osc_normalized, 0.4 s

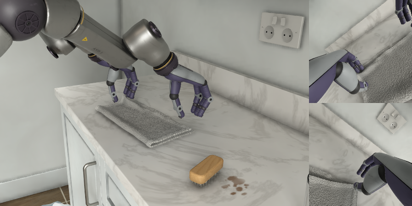R 719 -27 56, 9 1 -100, 100 3 9, 25, tips 17 31 137, 24 71 138, 6 72 138, -14 72 134. L 592 190 44, 3 0 -100, -96 -27 -3, 39, tips 17 -23 137, 25 -79 138, 5 -80 138, -14 -80 134. Camera 340 -775 391, 33 88 -35, 94 -35 1

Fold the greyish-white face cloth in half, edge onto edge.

[0.000, 0.000, 0.000, 0.000, 0.000, 0.000, 0.53, 0.000, 0.000, 0.000, 0.000, 0.000, 0.000, 0.000, 0.000, 0.000, 0.000, 0.000, 0.000, -0.064, -0.017, -0.095, 0.000, 0.002, 0.006, 0.25, 0.000, 0.000, 0.000, 0.000, 0.000, 0.000, 0.000, 0.000, 0.000, 0.000, 0.000, 0.000]
